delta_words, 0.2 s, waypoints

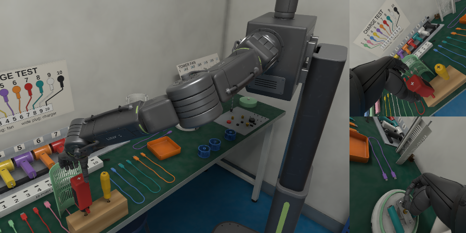R 70 696 1311, 0 100 1, -97 0 22, 0, tips 15 33 90, 17 42 91, 5 36 58, -8 35 52, -18 34 47. L -267 533 627, 0 100 -1, 65 0 -76, 66, tips 13 0 105, 18 -79 105, 3 -79 105, -10 -79 102, -24 -80 90. Base. Camera 1582, 1 48 88, 100 -2 0

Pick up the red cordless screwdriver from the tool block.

R right 0 tipaway 0t500502499i499498499m500500501r500500500l500500500 L down 5 ccw 1 open 1t500500500i500500500m500500500r500500500l500500500 B500500500
